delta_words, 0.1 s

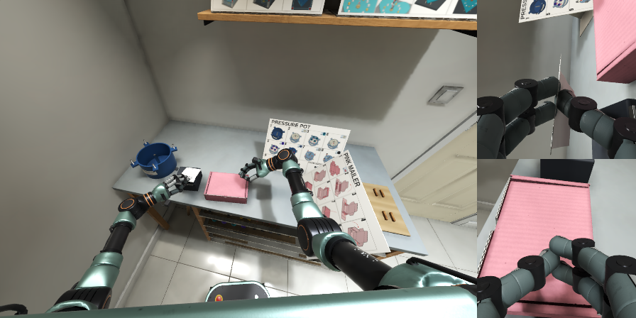R 22 645 471, -79 60 9, 1 -13 99, 0, tips 0 -6 145, 12 3 146, -12 3 146. L -248 623 426, 75 9 66, 0 99 -13, 0, tips 0 7 145, 12 -5 146, -12 -6 146. Base. Head -3 48. Camera 1580, 0 75 67, 100 0 0

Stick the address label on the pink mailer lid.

R left 2 away 4 tipright 1 open 1t500500499i500500499m500500499 L right 50 down 3 tipright 1t500491496i500507497m500506497
